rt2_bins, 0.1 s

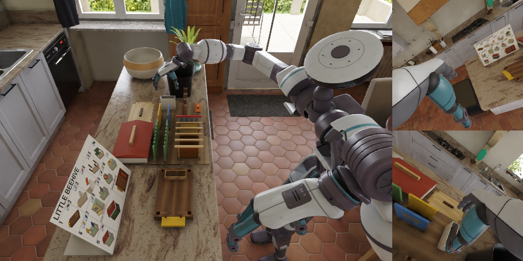R 690 -603 1146, -1 0 -100, 99 -12 -1, 105, tips 22 -5 154, 30 121 154, 6 120 154. L 525 544 1492, 0 0 -100, -100 0 0, 119, tips 21 14 152, 30 -130 154, 6 -130 154. Base. Camera 712 767 1986, -12 -74 -66, -99 14 2

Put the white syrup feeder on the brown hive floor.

0 128 124 115 128 128 128 30 128 128 128 128 128 128 128 128 128 128 128 128 128 128 128 0 128 128 128 128 128 128 128 128 128 128 128 128
